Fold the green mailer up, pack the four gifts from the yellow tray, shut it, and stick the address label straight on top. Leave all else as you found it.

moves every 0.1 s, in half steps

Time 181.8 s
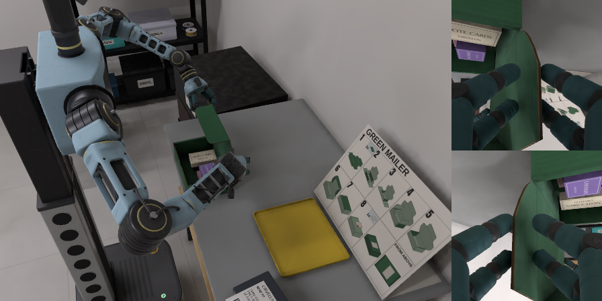C541 R503720478505566575400502505014t519482631i519512631m481513631r481481631e456667376 L480720551546566441580498560015t518519631i519487631m481484631r481511631e388658609

R489500499i500495500m500495500 L490500497502500496500i500504500r500495500
R489500499i500494500m500495500 L489500496i500504500r500495500
R488500498499500497500i500495500m500495500 L489500494i500504500r500495500
R488500498i500496500m500495500 L489500494501500498500i500504500r500499500
R486500497501504498500t500512496i500484492m500484492r500516494 L489500494501496498500i500504500r500501500
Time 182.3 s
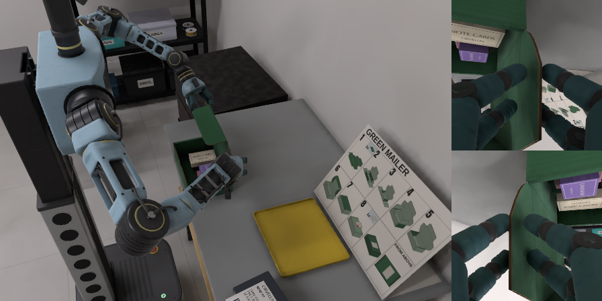C541 R501720478507566575400504506008t519480631i519505631m481507631r481481631e455665375 L479720550547566442580496560010t518519631i519493631m481483631r481508632e386657609

R483502498502520496500t500524488i500470478m500470479r500533483 L485502490500480496500t500488496i500515492m500518493r500483491
R475502500502540496500t500532482i500464466m500462466r500541471 L479504484500462496500t500477489i500529480m500533481r500467478
R469502503505550498500t500528483i500470471r500533476 L473502478497450496500t500470483i500536468m500541469r500458464
R465500506509554500500t500527484i500470472m500465468 L473500474495446497500t500475485i500533470m500536472r500461466
R466500511510556503500i500471473m500465469 L478500470491444495500m500535473r500462466
